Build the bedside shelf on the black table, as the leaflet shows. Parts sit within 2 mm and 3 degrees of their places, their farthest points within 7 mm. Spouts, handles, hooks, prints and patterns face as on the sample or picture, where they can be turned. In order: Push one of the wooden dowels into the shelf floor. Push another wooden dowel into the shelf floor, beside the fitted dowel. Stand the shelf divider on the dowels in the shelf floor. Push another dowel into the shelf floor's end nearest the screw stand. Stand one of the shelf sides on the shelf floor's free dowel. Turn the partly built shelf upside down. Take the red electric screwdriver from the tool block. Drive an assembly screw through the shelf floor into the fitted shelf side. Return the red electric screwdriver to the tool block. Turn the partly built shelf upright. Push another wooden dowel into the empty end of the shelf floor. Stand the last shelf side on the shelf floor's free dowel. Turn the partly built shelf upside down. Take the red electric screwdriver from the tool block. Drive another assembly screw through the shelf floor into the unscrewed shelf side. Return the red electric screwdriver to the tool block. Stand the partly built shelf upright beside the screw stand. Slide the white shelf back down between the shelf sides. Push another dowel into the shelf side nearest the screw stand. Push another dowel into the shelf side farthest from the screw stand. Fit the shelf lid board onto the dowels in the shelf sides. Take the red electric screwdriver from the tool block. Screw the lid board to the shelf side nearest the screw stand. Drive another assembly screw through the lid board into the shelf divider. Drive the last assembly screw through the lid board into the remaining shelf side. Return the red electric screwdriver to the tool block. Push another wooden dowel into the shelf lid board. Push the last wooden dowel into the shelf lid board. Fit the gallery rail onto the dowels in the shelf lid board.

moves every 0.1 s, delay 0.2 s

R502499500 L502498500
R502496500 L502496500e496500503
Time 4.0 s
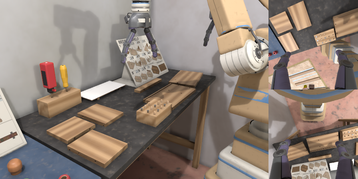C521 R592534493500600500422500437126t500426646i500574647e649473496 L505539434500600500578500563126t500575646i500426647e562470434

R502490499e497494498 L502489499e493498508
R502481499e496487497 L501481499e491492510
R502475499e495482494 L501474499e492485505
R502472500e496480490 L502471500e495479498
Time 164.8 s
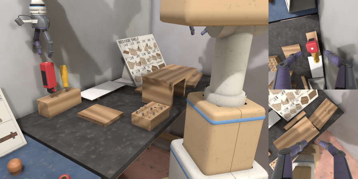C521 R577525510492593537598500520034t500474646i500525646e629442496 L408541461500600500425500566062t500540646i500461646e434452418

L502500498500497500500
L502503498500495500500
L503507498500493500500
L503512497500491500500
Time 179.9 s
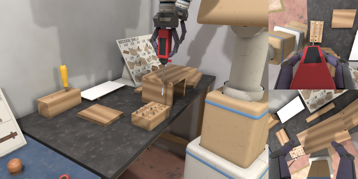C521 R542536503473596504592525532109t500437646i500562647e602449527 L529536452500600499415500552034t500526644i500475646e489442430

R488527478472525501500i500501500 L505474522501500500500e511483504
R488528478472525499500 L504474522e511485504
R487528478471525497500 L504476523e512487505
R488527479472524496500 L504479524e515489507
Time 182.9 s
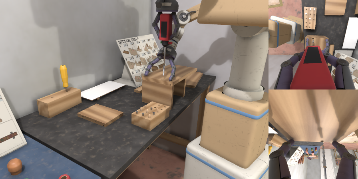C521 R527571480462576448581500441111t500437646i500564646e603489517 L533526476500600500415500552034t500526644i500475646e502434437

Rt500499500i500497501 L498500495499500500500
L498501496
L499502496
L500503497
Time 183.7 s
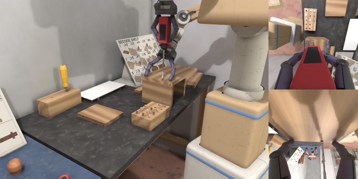C521 R527571480462576448581500441111t500436646i500564646e603489516 L531529474500600499415500552034t500526644i500475646e501437437

L501504499
Ri500497501 L501505498
L501505498
Ri500496501 L500504498
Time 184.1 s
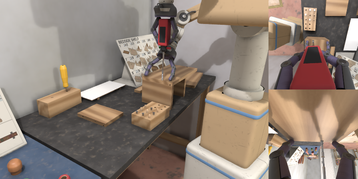C521 R527571480462576448581500441111t500436646i500563647e603489516 L531532474500600499415500552034t500526644i500475646e501438438

L500503499
L500502499
L501501499
R502502499t500501500 L501500499
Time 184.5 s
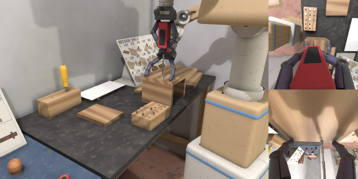C521 R527571480462576447581500441111t500436646i500563647e603489516 L531534474500600499415500552034t500526644i500475646e501440438

R502503499 L500500498
R502505500 L500499498
R502507500
R503509500
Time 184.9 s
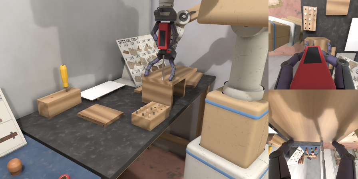C521 R527571480462576447581500441111t500436646i500563646e602489516 L531535474500600499415500552034t500526644i500475646e501440438

R504511500
R504512500
Ri500495501
R504512500i500494502
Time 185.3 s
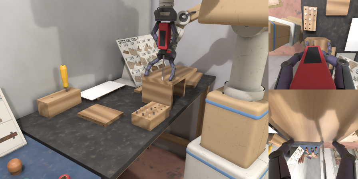C521 R527571480461575447581500441111t500437646i500564646e602489516 L531535474500600499415500552034t500526644i500475646e501440438

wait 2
L500500499
Rt500499501i500493503 L500503499
Ri500492503 L500506499
L500508499
L499510498
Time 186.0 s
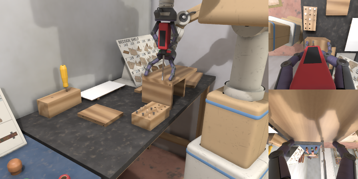C521 R527571480461575447581500441111t500437646i500564646e602489516 L532535474500600499415500552034t500525644i500475645e501441438

Ri500493502 L499510498t500456473i500559454
L499511498
hold
L500511497
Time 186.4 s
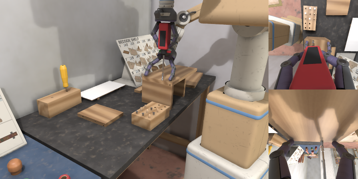C521 R527571480461575446581500441111t500436646i500563647e602489516 L531535475500600500414500551034t500525644i500475645e501441438

hold
Rt500501500
Ri500493501 L500511498
hold
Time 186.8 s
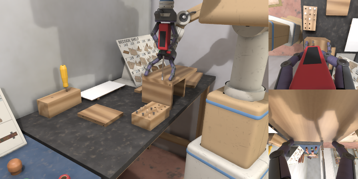C521 R527571480461575446581500441111t500436646i500563647e602489516 L531536475499600499414500551034t500525644i500475645e501442439

L500511498
Ri500492502
Rt500501501
L500511498
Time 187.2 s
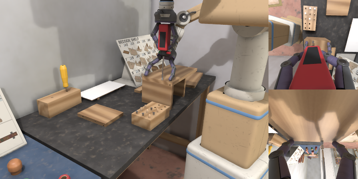C521 R527571480461575447581500441111t500436646i500564646e602490516 L531537475499600499414500551034t500525644i500475645e501442439

hold
Ri500491503 L500511497
hold
L500511498
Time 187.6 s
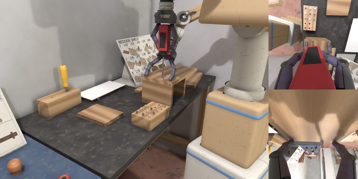C521 R527571480461575447581500441111t500436646i500564646e602490516 L531537475499600499414500551034t500525644i500475645e501443439

hold
L500511498
hold
L500511498
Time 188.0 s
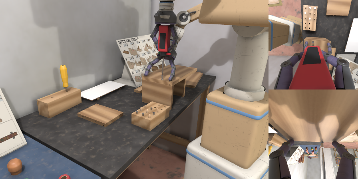C521 R527571480461575447581500441111t500436646i500564647e602489516 L531538475499600499414500550034t500525644i500475645e501443439

hold
Ri500491503 L500511497
hold
L500511498
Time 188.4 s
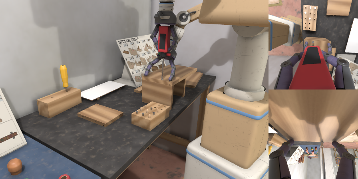C521 R527571480461575447581500441111t500436646i500563647e602489516 L531538475499600499413500550034t500525644i500475645e501443439

Rt500502501i500490502
Rt500503501i500493502 L501511498
Rt500509502i500486502
Rt500516502i500477502 L500511497
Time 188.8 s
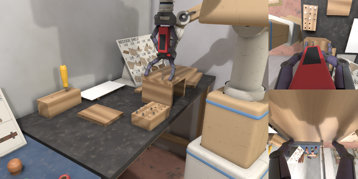C521 R527571480462575446581500441111t500436646i500563647e602489516 L531539475499600499413500550034t500525644i500475645e501444439

Rt500518502i500473502
Rt500517502i500475503 L500511498
Rt500513502i500479503 L500511498
Rt500509501i500484502
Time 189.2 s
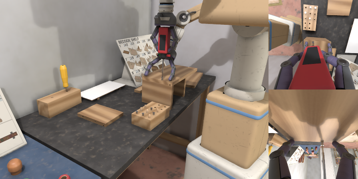C521 R527571480461575447581500441109t500438646i500563647e602489516 L531539475499600499413500550034t500525644i500475645e501444439

Rt500506501i500488502 L501511497
Rt500504501i500491502 L501511497
Rt500503501i500492502 L501511497
Rt500502501i500494502 L500511498
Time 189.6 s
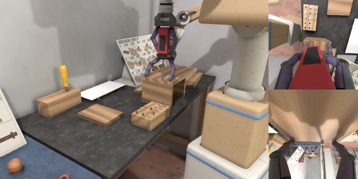C521 R527571480461575447581500441108t500439646i500564646e602489516 L531540475499600499413500549034t500525644i500475645e501445439

Rt500501500i500495501 L500511498
hold
Rt500500501i500496501
hold
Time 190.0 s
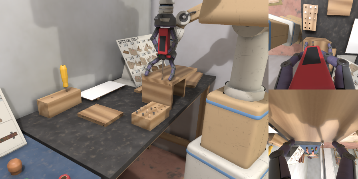C521 R527571480461575447581500441109t500439646i500564646e602490516 L531541475499600499413500549034t500525644i500475645e501445439

Ri500497501
Rt500499500
hold
L500509497
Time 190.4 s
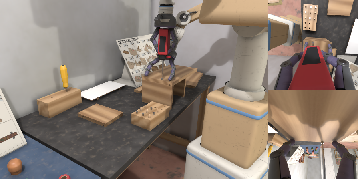C521 R527571480460575447580501441109t500439647i500564646e602490516 L531541475499600499413500549034t500525644i500475645e501445439

L501510497
L501511498
hold
L500511498
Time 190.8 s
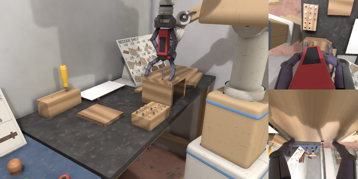C521 R527571480461575447580500441109t500439646i500564646e602490516 L531542475499600499413500549034t500525644i500475645e501446439

hold
hold
hold
hold
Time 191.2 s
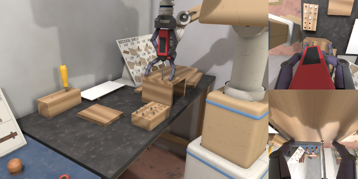C521 R527571480461575447580500440109t500439646i500564646e602490516 L531542475499600499413500549034t500525644i500475645e502446440

hold
hold
L500510497
L500511497
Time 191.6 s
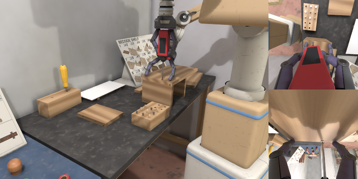C521 R527571480460575447580500440109t500439646i500564646e603490516 L531542475499600499413500549034t500525644i500475645e502446440

hold
hold
L500510498
hold
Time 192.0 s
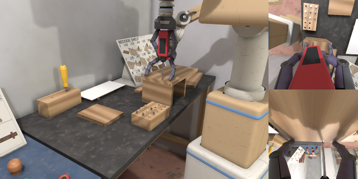C521 R527571480460575447580500440110t500438646i500564646e602490516 L531543475499600499412500548035t500526644i500474645e501447439

hold
L501509497500505500500
L501508497500503500500
L500506498500501500500
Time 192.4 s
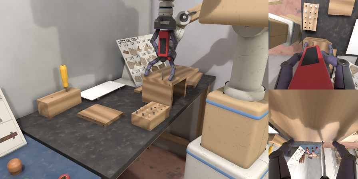C521 R527571480460575447580500440110t500437646i500564646e602490516 L531543475500600499412500548035t500526644i500474645e501447440

L500503498500500500500
L500500498500499500500
R504511499 L500496498500498500500
R504508499 L500491498500499500500
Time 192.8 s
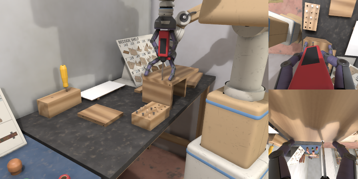C521 R527571480460575447580500440110t500438646i500564646e603490516 L531543475499600499410500543034t500526644i500475645e501447439

R504505499501499499500 L500486498
R504499500 L501481498500501500500
R504492501500500500500 L501480498
R504484502 L501482498500500500500
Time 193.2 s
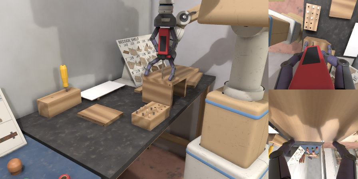C521 R527571481461575447580500440110t500437646i500564646e603490517 L531538474500600499409500542034t500526644i500475645e501444439

R505480503t500499500i500501500 L502485498
R505482503 L502490499
R504486502 L501494499
R502491501
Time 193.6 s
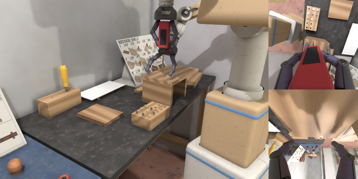C521 R529565482460575448580500440109t500437646i500562647e607487521 L531533474500600499409500542034t500526644i500475645e500440438

R501495500
hold
hold
hold
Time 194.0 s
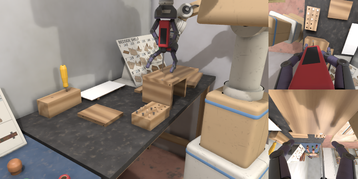C521 R529562483460575447580500440109t500437646i500563647e607486522 L531533474500600499409500542034t500526644i500475645e500440438

hold
hold
R501499498 L501499498
L501499498500499500500
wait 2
R506498502503500497500
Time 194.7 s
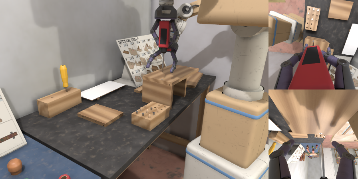C521 R529563483460575447580500440109t500437646i500563647e607486522 L531533474500600499409500541034t500526644i500475645e500441438

R513498505508500494500
R521498509514500490500
R529498513519500485500
R537498517524500481500
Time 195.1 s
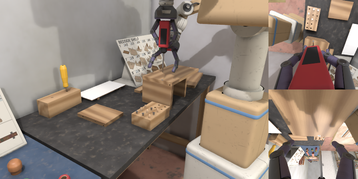C521 R534563485467583456580500440109t500437646i500563647e608483524 L531533474500600499409500541034t500526644i500475645e500441438

R540498519526500479500
R535497517524499481500
R526498513519499485500e474482485
R517498508513500490500e481485488
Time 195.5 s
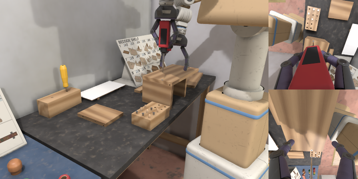C521 R551562495493599490580500440109t500437646i500563647e601474523 L531533474500600499409500541034t500526644i500475645e500441438

R510498504507500495500e487490492
R505499501503500497500
hold
hold
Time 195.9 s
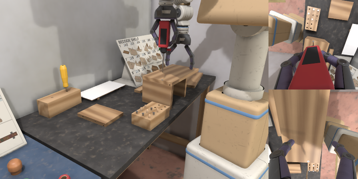C521 R554562497500600500580500440109t500437646i500563647e596469520 L531533474500600499409500541034t500526644i500475645e500441438

hold
B500500499
B500501492
B501504479
B502507464
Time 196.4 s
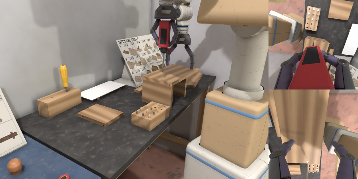C521 R555562497501600500580499439109t500437646i500563647e596469520 L532533475500600499409500542034t500526644i500475645e500440439

B503510451
B504512441
B505514432
B505515427
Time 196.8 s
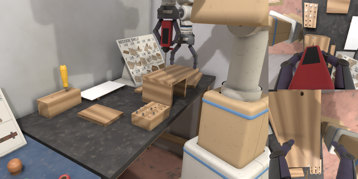C521 R563562501501600500569499428109t500437646i500563647e606469517 L537533482500600499417500556034t500526644i500475645e500440450

B505515424
B505514427
B504514432
B504513438
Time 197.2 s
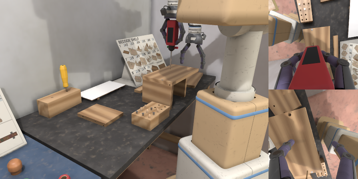C521 R575562504500600499552499414109t500437646i500563647e620469511 L546533491499600499431500573034t500526644i500475645e503440467

B503510451
B502507465
B501504478
hold
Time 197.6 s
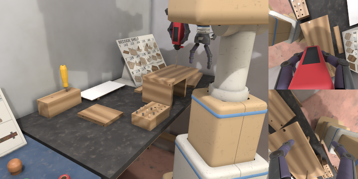C521 R582562504500600499541499409109t500437646i500563647e630469504 L551533495499600499441500581034t500526644i500475645e507440479

hold
hold
hold
L493496497
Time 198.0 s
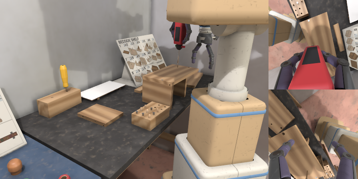C521 R584562504500600499539499408109t500437646i500563647e631469503 L552533496499600499442500581034t500526644i500475645e507440480

L485494495500499500500
L473494493500498500500
L463494490500497500500
L451496487500496500500
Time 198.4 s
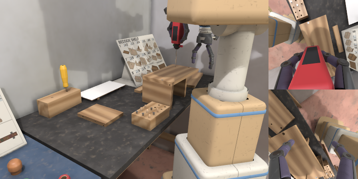C521 R584562504500600499539499408109t500437646i500563647e630469503 L546532494499600499441500581034t500526644i500475645e501439479

L444498485500495500500
L441500485500495500500
L440501485500495500500e448498474
L441503485499495501500
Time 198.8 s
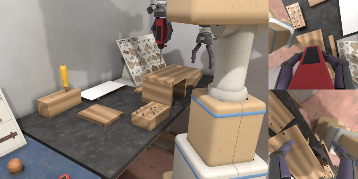C521 R583562504500600499539499408109t500437646i500563647e631469503 L524532489500600500436500576034t500526644i500475645e479439472

L442504485499495501500
L442506485500495501500
L442507485500496500500
L441507485500496500500
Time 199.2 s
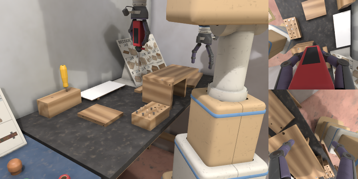C521 R583562504500600499539499408109t500437646i500563647e631469503 L499534483500600500430500572034t500526644i500475645e459441458

L442507485500495501500
L442507485500495501500e476507460
L442507486500495501500e480506461
L444506486500495501500e486508467
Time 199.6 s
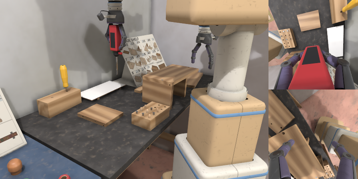C521 R583562504501600499539499408109t500437646i500563647e631469503 L473539477500600499426501567034t500526644i500475645e445445439

L444506486500495501500e488508469
L443507486501495501500e492508474
L442507486501495501500
L441507486500495501500
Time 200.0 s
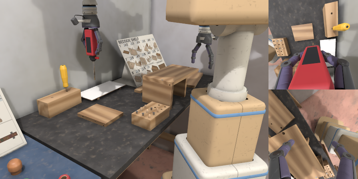C521 R583562504500600499539499408109t500437646i500563647e631469503 L449543471501600499421501561034t500526644i500475645e439448425

L442507486500496501500
L444507487500496501500e499510500
L449507488501496502500e501510505
L459507490500496502500e501510512
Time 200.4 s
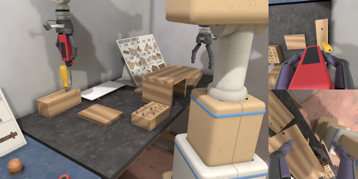C521 R583562504500600499539499408109t500437646i500563647e631469503 L424547465501600499417501556034t500526644i500475645e438452420

L469507493
L483508497500499501500
L493506499501499501500
L499502499
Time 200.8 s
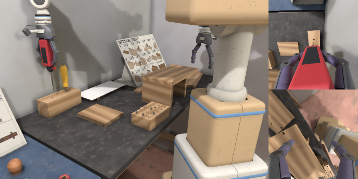C521 R583562504501600499539499408109t500437646i500563647e631469503 L409551462500600499415501553034t500526644i500475645e439455424

L501499498
hold
hold
hold
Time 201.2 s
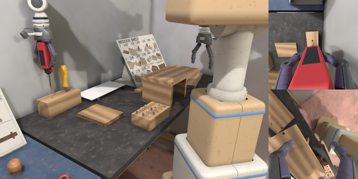C521 R583562504501600499539499408109t500437646i500563647e631469503 L409553462500600500415500552034t500526644i500475645e439456424

hold
L503496500
L504495500
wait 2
L502497499
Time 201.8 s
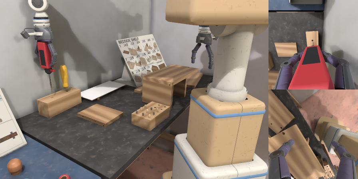C521 R583562504501600499539499408109t500437646i500563647e631469503 L409552462500600500415500552034t500526644i500475645e439456424

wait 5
L502498498500501500500
L502500497500502500500
L502503496500504500500
L502504495500505500500
L502505494500505500500
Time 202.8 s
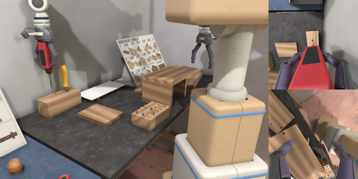C521 R583562504501600499539499408109t500437646i500563647e631469503 L409553462500600500416500554034t500526644i500475645e439456424

L502506495500504500500
L502505496
L502503498500501500500
L502501499
